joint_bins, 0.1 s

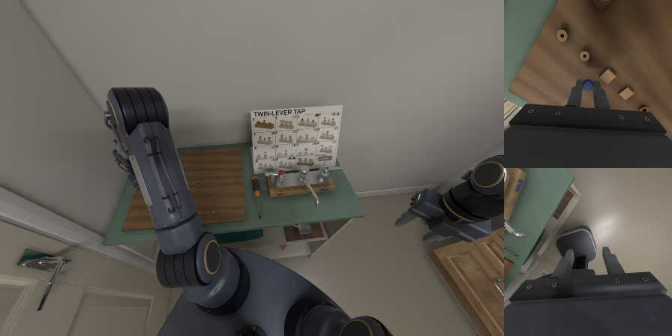R joints 20 0 22 109 -21 73 22, 358 -271 1130, 0 0 -100, -23 -97 0, 53. L joints 25 32 -53 99 27 43 -20, 236 586 917, 0 0 -100, 92 -39 0, 19. Torso joints 576. Base. Head 25 52. Camera 40 33 1584, 56 26 -78, 43 -90 0

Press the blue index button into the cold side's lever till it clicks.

128 128 128 128 128 128 128 122 111 126 125 135 121 125 135 1 128 128 128 128 128 128
